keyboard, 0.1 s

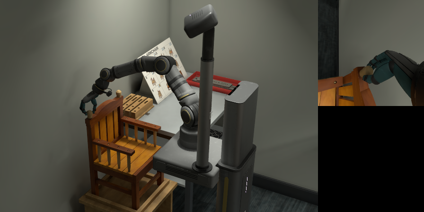R -347 1255 2267, 0 100 0, -97 0 -25, 23, tips 11 20 104, 18 56 106, 3 56 105. Base. Camera 1782, 0 47 88, 100 0 0

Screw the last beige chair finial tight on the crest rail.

> e10 x15
